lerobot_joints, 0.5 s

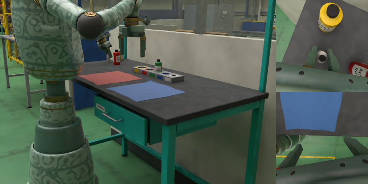R joints 58 53 -53 123 127 -136 68, 385 -247 1060, 1 0 -100, 70 -71 1, 110. L joints -18 41 46 85 67 -82 24, 279 710 909, 37 28 -88, 61 -80 0, 26. Torso joints 414. Base. Camera 297 -1559 1242, 8 96 -26, 100 -9 0
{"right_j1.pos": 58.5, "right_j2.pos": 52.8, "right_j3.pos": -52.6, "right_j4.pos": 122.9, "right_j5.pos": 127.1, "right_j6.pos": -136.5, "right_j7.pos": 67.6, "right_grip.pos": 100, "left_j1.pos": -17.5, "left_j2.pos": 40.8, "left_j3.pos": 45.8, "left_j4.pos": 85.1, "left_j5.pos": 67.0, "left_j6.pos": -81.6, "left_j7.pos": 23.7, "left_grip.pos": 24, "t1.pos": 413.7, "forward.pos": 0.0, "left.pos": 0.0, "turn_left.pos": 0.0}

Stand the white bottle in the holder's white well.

{"right_j1.pos": 58.6, "right_j2.pos": 52.9, "right_j3.pos": -52.6, "right_j4.pos": 123.0, "right_j5.pos": 127.3, "right_j6.pos": -136.5, "right_j7.pos": 67.6, "right_grip.pos": 100, "left_j1.pos": -19.9, "left_j2.pos": 43.9, "left_j3.pos": 50.6, "left_j4.pos": 92.5, "left_j5.pos": 73.4, "left_j6.pos": -92.4, "left_j7.pos": 31.8, "left_grip.pos": 19, "t1.pos": 413.0, "forward.pos": 0.1, "left.pos": 0.1, "turn_left.pos": 0.0}
